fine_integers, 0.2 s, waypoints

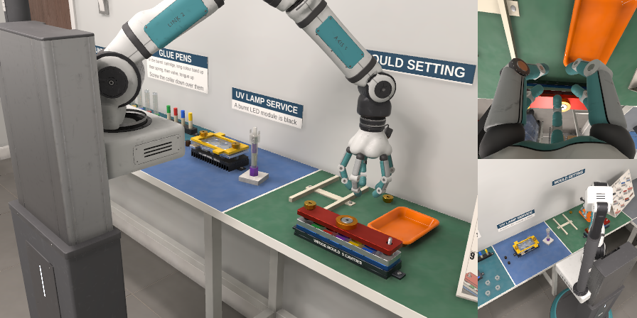R 517 -370 122, -3 -2 -100, -74 -67 4, 55, tips 0 -36 147, 34 -11 147, 21 28 147, -21 29 147, -33 -11 146. Base. Camera -470 -944 633, 64 67 -37, 72 -69 1
51664,-37032,12211,28415,-12550,-308,5513,0,-3573,14689,3412,-1097,14688,2058,2845,14715,-2115,2895,14651,-3350,-1080,14647,0,0,0

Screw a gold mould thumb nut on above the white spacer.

53998,-36474,11920,30110,-7201,-236,5504,0,-3528,14685,3428,-1092,14683,2073,2850,14710,-2129,2901,14645,-3365,-1075,14641,2,8,-1
